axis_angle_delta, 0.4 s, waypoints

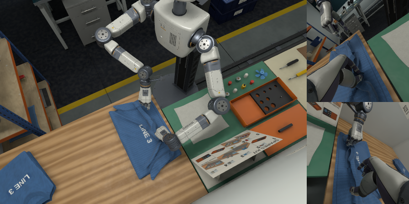R 453 124 920, 0 0 -100, 76 65 0, 40, tips 15 9 124, 15 84 126, 7 44 74, -10 40 66, -22 39 59. L 527 327 851, 0 0 -100, 23 97 0, 0, tips 16 -40 123, 16 -55 124, 7 -45 63, -10 -43 56, -22 -42 51. Base. Camera 820 589 2201, -28 -32 -91, -69 72 -4

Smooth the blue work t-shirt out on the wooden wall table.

right position: -0.6 -1.3 1.2; rotation: 0.00 -0.01 -1.00 14.5; gripper: 3.9; thumb: 0.0 0.0 0.0; index: 0.0 0.0 0.0; middle: 0.0 0.0 0.0; ring: 0.0 0.0 0.0; little: 0.0 0.0 0.1
left position: 1.4 -0.4 -0.6; rotation: 0.37 -0.93 0.08 0.2; gripper: 0.1; thumb: -0.1 0.9 0.0; index: -0.1 -0.9 0.0; middle: 0.0 0.1 0.7; ring: 0.1 0.2 0.6; little: 0.1 0.2 0.5
base: 0.0 0.0 0.0
